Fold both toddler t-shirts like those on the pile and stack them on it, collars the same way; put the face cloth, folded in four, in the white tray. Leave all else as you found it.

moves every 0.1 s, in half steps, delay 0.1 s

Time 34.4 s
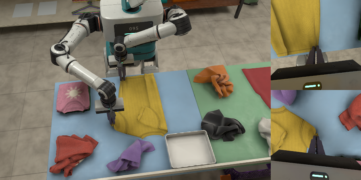C553 R469781406500600500401500488003e412710455 L480780476500600500401500487006e550684476

R498510501
L502506499
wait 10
L499500498
hold
L500502500
hold
hold
hold
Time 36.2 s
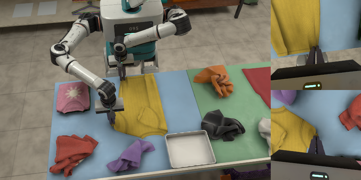C553 R469781406500600500401500488003e412710455 L480780476500600500401500487006e550684476

L499502498500500500504
hold
L500502500500500500495
hold
hold
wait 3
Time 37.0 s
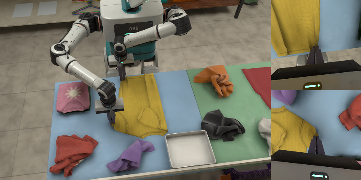C553 R469781406500600500401500488003e412710455 L480780476500600500401500487004e550684476

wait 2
R500500500499500503500 L502502499501500502500
R501490502 L502502499501500504500
R504478501497500503500 L503498501499500504500
R507466502494500502500 L504494501500500506500
R511458502495500504500 L504492499501500508500
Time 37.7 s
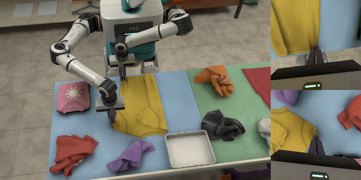C553 R470777406498600498401498488003e413708455 L481780476497600500401497487004e552684476

R513458502495500504500 L502490499499502509500
R517460500495500504500 L503490501499502509500
R518462504493498505500 L505488502499500509500
R525462504493498505500 L507490502499500509500
R531464504493500505500 L509490501499500509500
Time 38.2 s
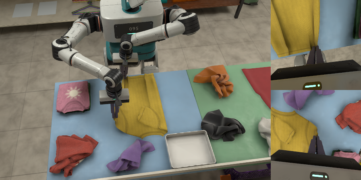C553 R474766407495600492401494488003e416702456 L482777476488599499401488488004e559684476

R536468504495500504500 L509490501499500509500
R536474504495500504500 L509492501499500509500
R537478503492500503500 L511494500499500509500
R540480505492500503500 L511494502499500509500
R543482506495498504500 L511494502499500509500
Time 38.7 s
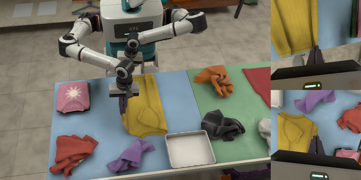C553 R484758408491599486401490488003e425697456 L484775477480598498403480488004e568683478

R544486505495498504500 L511496500499500509500
R544490505492500503500 L511498500501500508500
R544494505492500503500 L511498502501500508500
R546500504492498503500 L511500502499500509500
R547506506493498505500 L513500502499500509500
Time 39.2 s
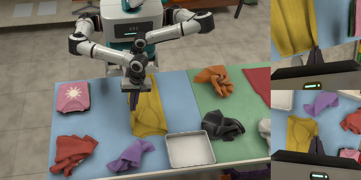C553 R498755410487597480402485488003e439695456 L488774477471596497405471488004e578685480

R545508507493500505500 L513500500499500509500
R544510505494500502500 L513502502499500509500
R544514503494498502500 L511502502499500509500
R542518504493498505500 L509504501498500511500
R540522505493498505500 L511506500500500511500e530508512
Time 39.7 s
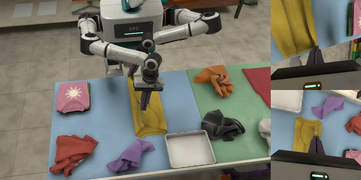C553 R509758411484596475403481488003e449696457 L491774477464593496408464489004e586688482

R538526505492498503500 L511506500499500509500e530508512
R534532505492498503500 L509506501499500509500e529514511
R529536504493498505500 L507508502500500511500
R524536502493498505500 L507508502500500511500
R518538502492498503500 L504508501498500511500
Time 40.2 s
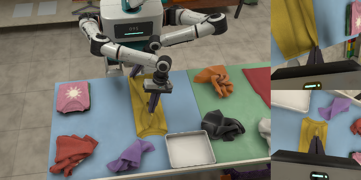C553 R518766412481593469404476488003e459700459 L493776478455589495412454489004e594691485

R513538502492498503500 L503510501497500510500
R511536502495498504500e521510505 L503508501499500509500
R507530502497500503500 L503506501500500506500
R504520501496500501500 L500506500499500504500
R502512499 L499504498
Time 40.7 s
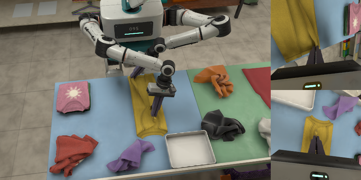C553 R521776413478591464405472488003e465703460 L494778478448585494416448490004e600696487

hold
hold
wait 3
R497498499499500498510 L498500501501500496509
R496498499501500496508 L498498501501500491510
R496498499502500493500 L497496499502500487507
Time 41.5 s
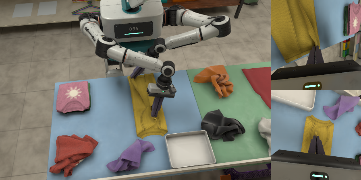C553 R521776413479590463405472488003e465704460 L494778478448585494415448490004e600696487

R496498501501500491509 L498496501503500484515
R496498499501500491500 L500496500502500482500
R496500499502500489511 L500496500501500480508
R498500501502500489500 L500498500503500478500
R500500500502500489500 L500498500503500478500
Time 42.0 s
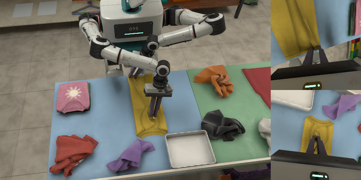C553 R520776413486592464403481488011e458702458 L494777478462592496408462489022e590690483

R503500501502500489500 L504500499503500478500e450472491
R503500501502500489500 L506500498503500478500
R504502501502500489500 L506500498503500478500
R506502500502500489500 L508500499501500478500
R511502500500500489500 L511498500502500482500
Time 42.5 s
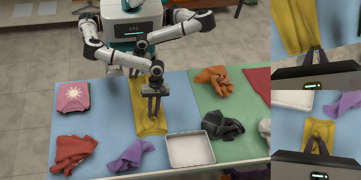C553 R520776413496594466401492488022e451702456 L495777478483599499402483488022e576683480

R516500503499500492500 L513498502501500485500
R527502503501500496500 L520500501502500489500
R534500505501500496500 L522502503501500491500
R537500503 L527502503501500491500
R535500502501500497500 L527498503501500491500
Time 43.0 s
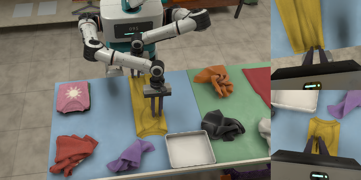C553 R526776414503594466401499488022e452704456 L499777478496600500401496488022e571681480

R532498505 L529492502
R527494505 L530488502
R520490503 L530484502
R511488502 L525480499
R505480502 L523478500e526488518
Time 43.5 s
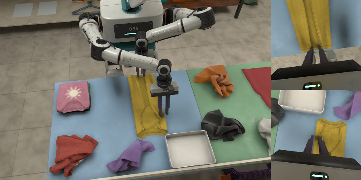C553 R534775415504594467401500488022e460705458 L507774479500600500401500488022e577681483

R499474504 L522476501
R496472508 L517476500
R494472506 L513478500
R494476506 L510482498
R496482506 L506486498
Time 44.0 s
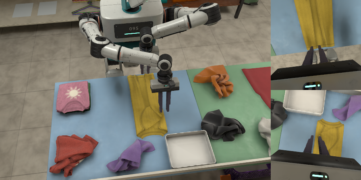C553 R534769416504594466401500488022e459701458 L512768479500600500401500488022e584678487

R496490501 L504492499
R498496501
hold
hold
R484498504501504497500 L509498501500496500500
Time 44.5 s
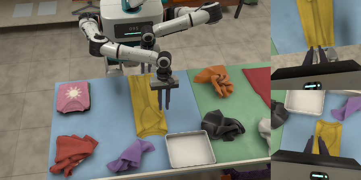C553 R533766417504594467401500488022e458700458 L513766478500600500401500488022e585678488

R465494510502510495503 L520494501501490502503
R448490515506516494500 L530492500501482504500
R435488520508520493505 L538492499501478504505
R422486524509524490500 L542490499499474504500
R417486530511528490500 L543488501499472504500e549502542
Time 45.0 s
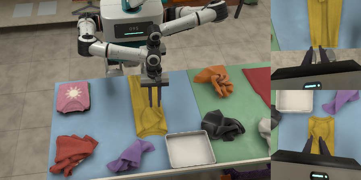C553 R521764420505595470400506501027e446697456 L521764478497600501404497474027e593679492

R420488531511528490500 L543490501501472504500e545502541
R424490532511528490504 L540492500501472504504
R431492532513528489500 L536494500501470504500
R438494533513528489500 L530494502501470504500
R447494536513528489500 L526494501501472504500
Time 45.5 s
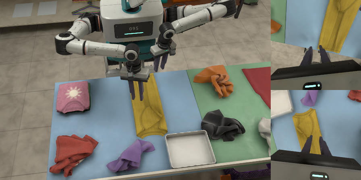C553 R500761429509597477405516528031e421695457 L532762479492600500415493448031e605681503

R457496535512528491505 L522496501501472504505
R469498537512528491500 L515498499502472506500
R478498538511528490500e465496515 L508500499502470506500e511500519
R487500541512528491500 L503500501503470503500
R492502543512528493500 L496500501503470503500
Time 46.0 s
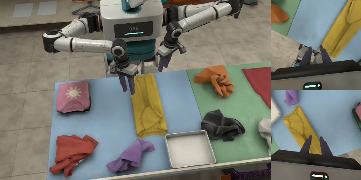C553 R490760441514598485420521557036e406695462 L536761479487599499435491424036e612683510

R496504546512528493500 L494502500504470505500
R498504548511530494500 L491504499504470505500
R499504549511530494500 L487504500504470505500
R499506549512528493500 L485506501504470505500
R500508551512528493500 L482508502502470506500e492490501
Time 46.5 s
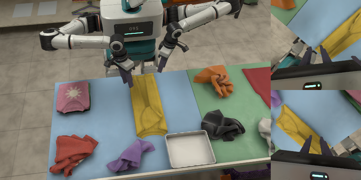C553 R489761452517598490438518577036e404694463 L533762479484599498458491410036e612683511

R501510549513528495500e494492506 L479508501502470506500e492488501
R503512548512528493500 L479508501505470507500e490490497
R504514545512528493500 L481512501505470507500
R502516542511528494500 L478514499504472505500
R504518539511530494500 L478514499504472505500
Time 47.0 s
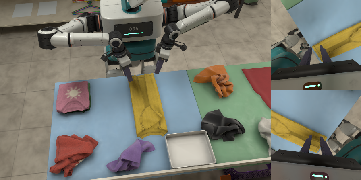C553 R490764466520598496462512592036e401693464 L528765479479598496486493401036e609680510

R504518535512530493500 L480516499504470505500
R507522530512528493500 L483518500502470506500
R509530524509520497500 L483528500502478506500
R509538518506512498500 L485536499501488504500e478492480
R508540510502506499500 L489538498503492501500e477494477
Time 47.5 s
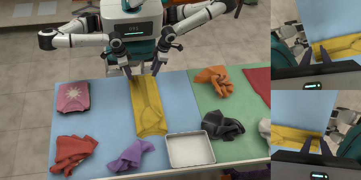C553 R492771474524597499486504599036e401695464 L523771479476597494510496401036e605678506

R506532506500504500500 L493532498
R504518505 L497518499
L498506501
hold
L500500500
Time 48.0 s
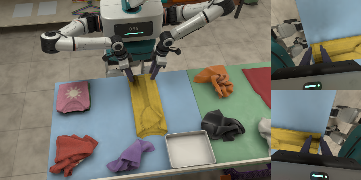C553 R493776475524597499489504599036e404697462 L521777479476597494513497401036e602677502

hold
R500502500
R499504498 L500504500
R497508499 L500508500
R497510497 L498510501
R495508498 L498508501
R497504499
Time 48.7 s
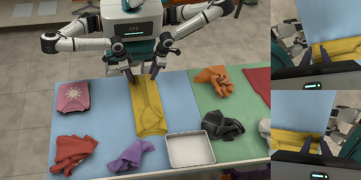C553 R492778475524597499489504599036e403698462 L521778479476597494513497401036e601678501

hold
hold
R500502500 L500502500
R500504500 L500504500
R503506501 L498504501
R503506501 L498504501
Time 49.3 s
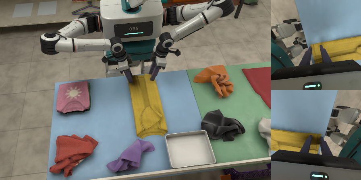C553 R492779475524597499489504599036e403699462 L521779479476597494513497401036e601678501

R502506499 L498506501
R502506499 L498506501
R502506499 L500506500
L500506500
R500506500 L500506500
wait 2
R499506498500500500494 L500506500500500500494
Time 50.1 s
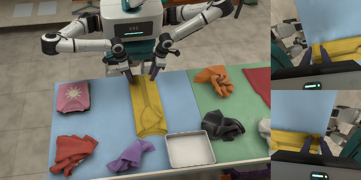C553 R492780475524597499489503599036e404699461 L521780479476597494513497401036e600678500

R501506497 L499506498
R501506496500500500490 L501506497500500500490
L501504496
L501506497500500500497
R499506498500500500497
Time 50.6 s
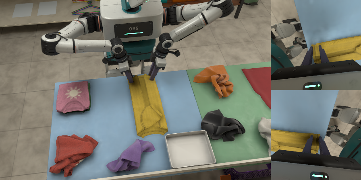C553 R493780474524597500488503599026e404699461 L520779478476597493513496401024e600678500

hold
L502506499502500499500
R501506497498500501494 L502506499502500499495
R501506496
hold
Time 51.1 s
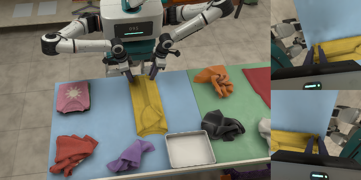C553 R493780474524597500488503599018e404699461 L521779478476597493513496401019e600678500

hold
R499508498500502500494 L502506499502500499493
L501506497
R499506498500500500500
hold
R501508496500500500493 L502506499500500500493
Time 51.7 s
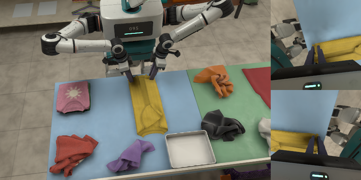C553 R493780474524597500489503599013e404699461 L521779478476597494513497401013e600678500

R501508496500500500493 L501506497500500500493
R499506496
L501506497
hold
L502506499500500500490
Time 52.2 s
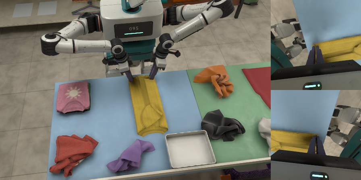C553 R493780474525597500489503599005e403700461 L521779477476597493513496401005e601678500

hold
hold
hold
hold
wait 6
R498500501 L501500502501500497500
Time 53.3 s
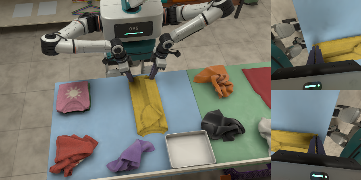C553 R493780474525597500489503599005e403700461 L521779477476597493513496401004e601678500

R498494505 L502494506503500497500
R497484510501500502500 L504484511504500499500
R498472513503498501500 L503474514504500499500
R499466515 L504468516
R499466515 L504466516502500499500
